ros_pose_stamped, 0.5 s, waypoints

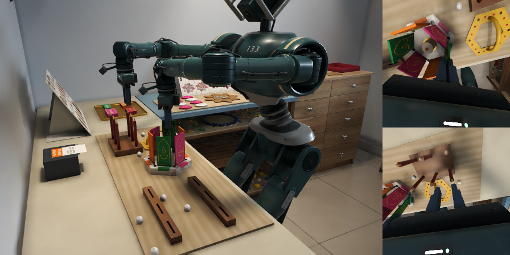R 492 -276 972, -1 0 -100, -1 -100 0, 25. L 398 -52 926, -1 0 -100, -51 -86 0, 3. Base. Camera 754 944 1294, -39 -86 -34, -91 41 -1
right_pose: {position: {x: 0.4924, y: -0.2758, z: 0.9723}, orientation: {x: 1.000, y: -0.004, z: -0.003, w: 0.002}}
right_gripper: {position: 0.0254}
left_pose: {position: {x: 0.3978, y: -0.0520, z: 0.9262}, orientation: {x: 0.965, y: -0.262, z: -0.006, w: 0.000}}
left_gripper: {position: 0.0031}
base: {forward: 0.0000, left: 0.0000, turn_left: 0.000}

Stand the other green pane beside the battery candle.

right_pose: {position: {x: 0.4925, y: -0.2756, z: 0.9725}, orientation: {x: 1.000, y: -0.004, z: -0.003, w: 0.002}}
left_pose: {position: {x: 0.3969, y: -0.0518, z: 0.9068}, orientation: {x: 0.965, y: -0.262, z: -0.006, w: 0.000}}
left_gripper: {position: 0.0001}
